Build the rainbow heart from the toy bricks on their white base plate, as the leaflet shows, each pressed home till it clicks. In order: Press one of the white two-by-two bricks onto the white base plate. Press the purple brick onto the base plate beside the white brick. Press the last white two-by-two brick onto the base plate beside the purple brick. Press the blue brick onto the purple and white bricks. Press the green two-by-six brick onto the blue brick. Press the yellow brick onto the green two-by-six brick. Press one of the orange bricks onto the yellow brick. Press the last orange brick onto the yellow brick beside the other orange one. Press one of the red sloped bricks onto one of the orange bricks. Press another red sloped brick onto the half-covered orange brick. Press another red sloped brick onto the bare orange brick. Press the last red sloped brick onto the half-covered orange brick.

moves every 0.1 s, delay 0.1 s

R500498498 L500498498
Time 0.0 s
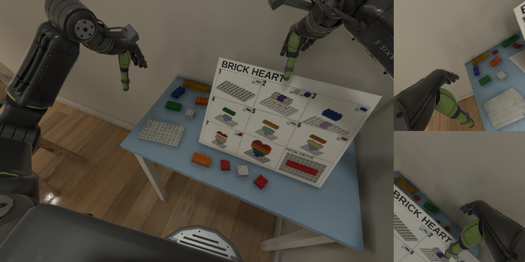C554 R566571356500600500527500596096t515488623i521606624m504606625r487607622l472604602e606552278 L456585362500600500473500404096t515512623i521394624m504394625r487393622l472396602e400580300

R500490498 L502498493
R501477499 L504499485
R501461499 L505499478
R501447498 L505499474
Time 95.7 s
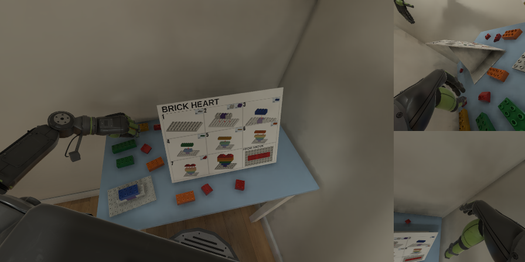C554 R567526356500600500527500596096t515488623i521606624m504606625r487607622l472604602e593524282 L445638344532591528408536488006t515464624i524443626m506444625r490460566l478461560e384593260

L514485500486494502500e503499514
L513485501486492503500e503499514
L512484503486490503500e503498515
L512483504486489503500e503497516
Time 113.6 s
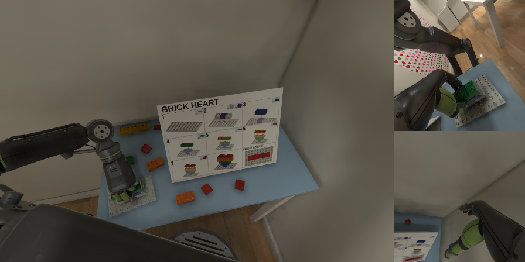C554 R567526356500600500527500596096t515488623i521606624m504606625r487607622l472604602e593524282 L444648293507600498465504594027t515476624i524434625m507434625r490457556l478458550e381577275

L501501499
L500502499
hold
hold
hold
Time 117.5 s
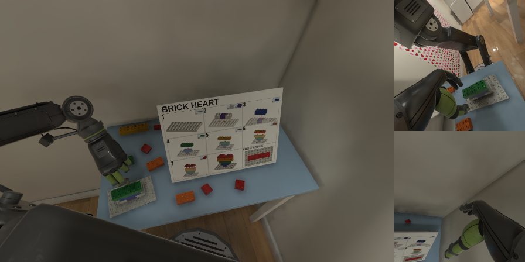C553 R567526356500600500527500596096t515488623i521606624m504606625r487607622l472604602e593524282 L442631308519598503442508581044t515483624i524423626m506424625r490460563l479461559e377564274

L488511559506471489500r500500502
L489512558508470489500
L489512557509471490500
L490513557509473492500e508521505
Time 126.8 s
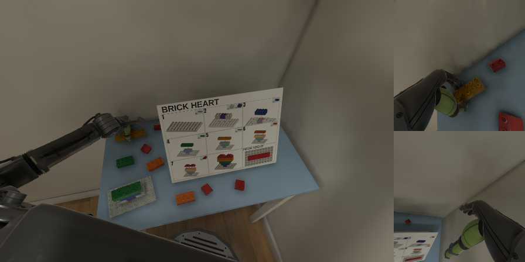C554 R567526355500600500527500596096t515488623i521606624m504606625r487607622l472604602e593524281 L430659359500600500521500402031t515476624i524431625m506429625r490460566l479461560e390593275

Li500505500m500504500
Lt500501500i500499500m500504500
Lt500498499i500502499m500501500
L501496499500501500500t500492498i499504499m500501499r500500499l500500499
L501484498500503500500t501486497i499507498m500503498r500500497l500500497
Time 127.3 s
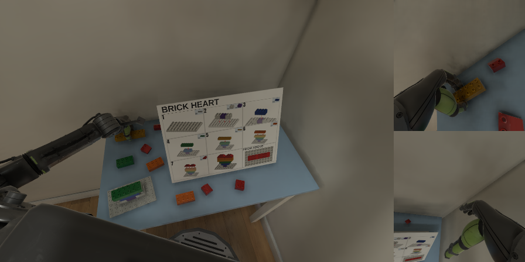C554 R567526355500600500527500596096t515488623i521606624m504606625r487607622l472604602e593524281 L430659359500600500521500402029t515477624i524432625m506432625r490460566l479461560e390593275

L502471497501506500500t501486497i499507498m500505498l501500497
L504469493501517500500r500500497
L507474489500529500500r500500497l501499498
L509479486500534500500l501500498
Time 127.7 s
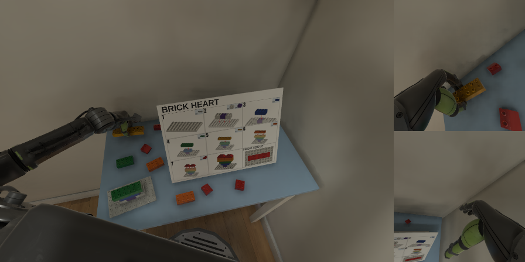C554 R567526355500600500527500596096t515488623i521606624m504606625r487607622l472604602e593524281 L431649357500600501502501400027t515475624i524433625m507432625r490460563l479461557e382581274

L511484485500534500500r500500497l500500498
L512488484500534500500r500500497l500500498
L511491484500535500500
L510492484500535500500r500499497l500499498
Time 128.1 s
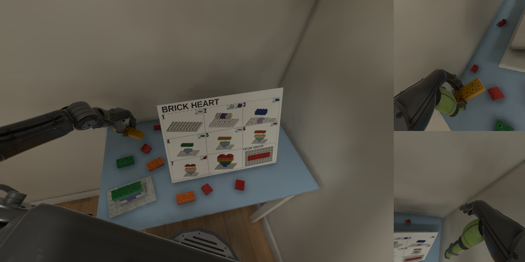C554 R567526355500600500527500596096t515488623i521606624m504606625r487607622l472604602e593524281 L436643351500600500452500412027t515475624i524433625m507432625r490460559l479460554e378569274

L510494484500534500500
L511495484500534500500
L511495485500534500500r499499499l500499499
L511495485500535499500
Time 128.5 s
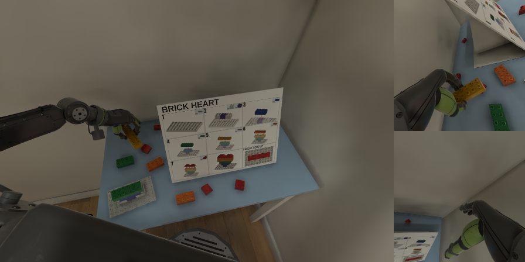C554 R567526355500600500527500596096t515488623i521606624m504606625r487607622l472604602e593524281 L440641344499600500415500448027t515475624i524433625m507432625r490459557l479459552e379568275

L510496484500535499500
L509496483500535500500t502487498r500498499
L508496483500534501500
L507496483500534501500
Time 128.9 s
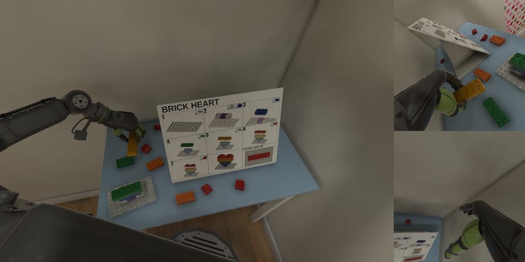C554 R567526355500600500527500596096t515488623i521606624m504606625r487607622l472604602e593524281 L444639337500600501400500498027t515475624i524433625m507432625r490458556l478458552e382575278

L507496483500534501500
L507496482499534500500
L506496480499534501500
L505495479500534501500
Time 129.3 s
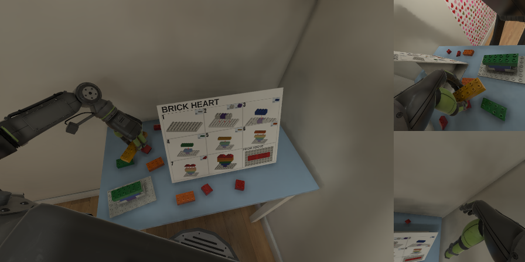C554 R567526355500600500527500596096t515488623i521606624m504606625r487607622l472604602e593524281 L446638330501600500413501548027t515474625i524433625m507432625r490457556l478458551e387580284

L504495478500534501500
L503495476500534501500
L502494472500532501500
L499492461500524500500
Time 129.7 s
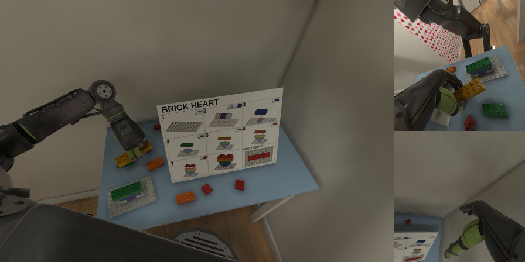C554 R567526355500600500527500596096t515488623i521606624m504606625r487607622l472604602e593524281 L448636320500600501448499586027t515474625i524433625m507432625r490457556l478458551e390582287

L496492450500514500500
L495496447500506500500
L495501451
L497509467499500500500
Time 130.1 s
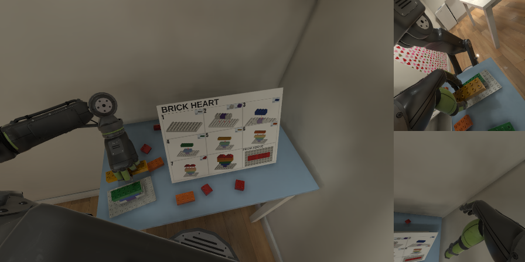C554 R566526355500600500527500596096t515488623i521606624m504606625r487607622l472604602e593524281 L445634300500600501466499594027t515474625i524433625m507432625r490457556l478458551e382573279

L499515483
L501511494
L501503498
hold
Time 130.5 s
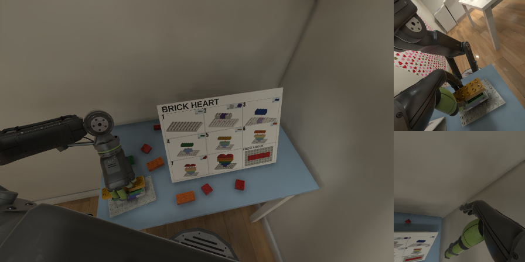C554 R567526356500600499527500596096t515488623i521606624m504606625r487607622l472604602e593524282 L445639293500600500466500594027t515474625i524433625m507432625r490457556l478458551e381573277

hold
hold
hold
hold
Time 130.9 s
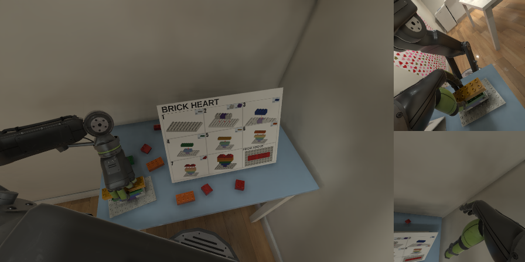C554 R567526356500600500527500596096t515488623i521606624m504606625r487607622l472604602e593524282 L445639293500600500466500594027t515474625i524433625m507432625r490457556l478458551e381573277

hold
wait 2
L499504500500498501500
L498508500499496502500
L499506500
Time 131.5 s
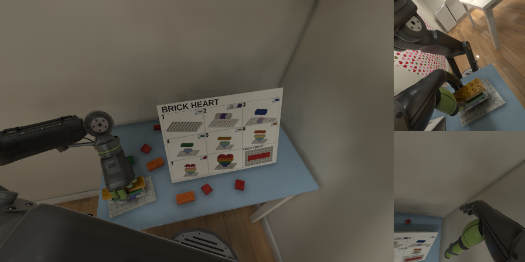C554 R567526356500600500527500596096t515488623i521606624m504606625r487607622l472604602e593524282 L444640293499600500464500593027t515474625i524433625m507432625r490457556l478458551e381574277

hold
hold
hold
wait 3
L501500498501500500500
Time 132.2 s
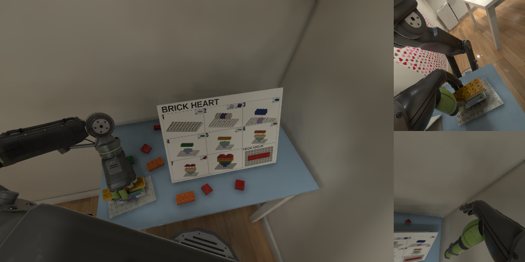C554 R567526356500600500527500596096t515488623i521606624m504606625r487607622l472604602e593524282 L444641294499600499463500593027t515474625i524433625m507432625r490457556l478458551e381574277

L501501497502500499500
L502501498
L502501499
L501501499
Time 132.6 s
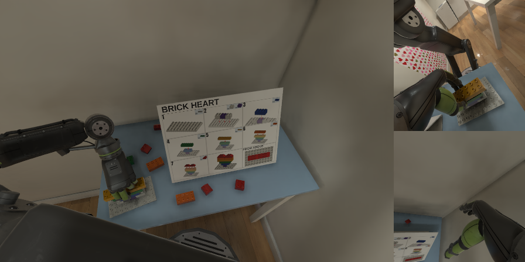C554 R567526356500600500527500596096t515488623i521606624m504606625r487607622l472604602e593524282 L444642293500600501463499593027t515474625i524433625m507432625r490457556l478458551e381574277

L500502499
Lt502487496i499507499m499505499l500500499
hold
hold
hold
